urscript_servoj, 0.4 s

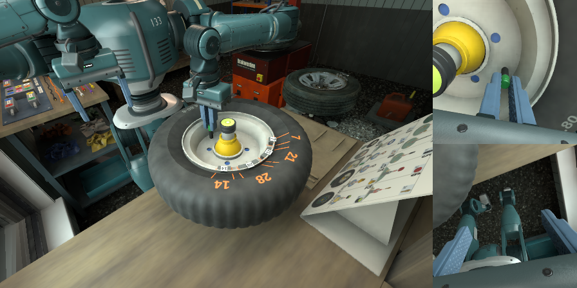R joints 106 49 -77 134 -64 100 -91, 282 -158 291, 0 0 -100, -1 -100 0, 90. L joints 94 27 -87 111 -85 93 -164, 385 58 203, 0 0 -100, -93 -38 0, 12. Torso joints 436. Base. Camera 780 -166 526, -64 39 -66, 56 83 -6
servoj([1.8565, 0.8581, -1.3398, 2.3413, -1.1157, 1.7501, -1.5845]) # right
rq_move(45) # right
servoj([1.6471, 0.4794, -1.5238, 1.9434, -1.4806, 1.6187, -2.8587]) # left
rq_move(228) # left
set_torso([0.436])
set_base([0.000, 0.000, 0.0000])

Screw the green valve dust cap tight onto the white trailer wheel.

servoj([1.6469, 0.4794, -1.5236, 1.9437, -1.4810, 1.6189, -2.8617]) # left
rq_move(194) # left
